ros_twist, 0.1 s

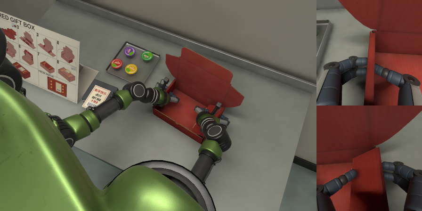R 591 -98 52, 67 5 -74, 6 -100 -2, 48, tips 0 -33 129, 12 32 131, -12 32 131. L 578 127 23, 69 8 -72, 5 -100 -6, 4, tips 0 12 126, 12 -9 129, -12 -8 128. Base. Camera 59 -251 1147, 34 30 -89, 62 -79 -2

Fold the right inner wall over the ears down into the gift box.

right_twist: {linear: {x: 0.004, y: -0.007, z: -0.015}, angular: {x: -0.09, y: -0.14, z: 0.01}}
right_gripper: {position: 0.048}
right_thumb: {thumb_x: 0.000, thumb_y: 0.000, thumb_z: 0.000}
right_index: {index_x: 0.000, index_y: 0.000, index_z: 0.000}
right_middle: {middle_x: 0.000, middle_y: 0.000, middle_z: 0.000}
left_twist: {linear: {x: 0.000, y: 0.000, z: 0.000}, angular: {x: 0.00, y: 0.00, z: 0.00}}
left_gripper: {position: 0.000}
left_thumb: {thumb_x: 0.000, thumb_y: 0.000, thumb_z: 0.000}
left_index: {index_x: 0.000, index_y: 0.000, index_z: 0.000}
left_middle: {middle_x: 0.000, middle_y: 0.000, middle_z: 0.000}
cmd_vel: {linear: {x: 0.000, y: 0.000}, angular: {z: 0.00}}
